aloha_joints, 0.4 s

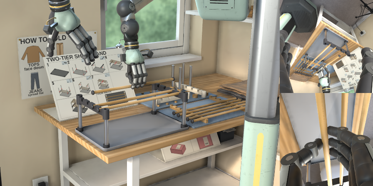R joints 73 33 -103 105 -69 -9 18, 400 -106 192, -15 11 -98, -77 60 19, 5, tips 0 -14 144, 23 9 146, 0 9 147, -23 10 146. L joints 127 68 -132 109 -71 23 -59, 461 363 404, -4 -26 -96, 99 -14 0, 126, tips 0 76 145, 23 -74 147, 0 -74 147, -23 -74 147. Torso joints 926. Base. Camera -114 1518 666, 28 -92 -29, -96 -29 1
[2.214, 1.187, -2.307, 1.895, -1.240, 0.404, -1.038, 1.00, 0.000, 0.076, 0.145, 0.023, -0.074, 0.147, 0.000, -0.074, 0.147, -0.023, -0.074, 0.147, 1.282, 0.574, -1.792, 1.836, -1.201, -0.154, 0.313, 0.04, 0.000, -0.014, 0.144, 0.023, 0.009, 0.146, 0.000, 0.009, 0.147, -0.023, 0.010, 0.146, 0.926, 0.000, 0.000, 0.000]

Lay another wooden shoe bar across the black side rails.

[2.215, 1.187, -2.307, 1.897, -1.241, 0.404, -1.036, 1.00, 0.000, 0.076, 0.145, 0.023, -0.074, 0.147, 0.000, -0.074, 0.147, -0.023, -0.074, 0.147, 1.267, 0.483, -1.790, 1.728, -1.191, -0.158, 0.300, 0.00, 0.000, 0.015, 0.127, 0.023, -0.008, 0.139, 0.000, -0.007, 0.139, -0.023, -0.007, 0.139, 0.926, 0.000, 0.000, 0.000]
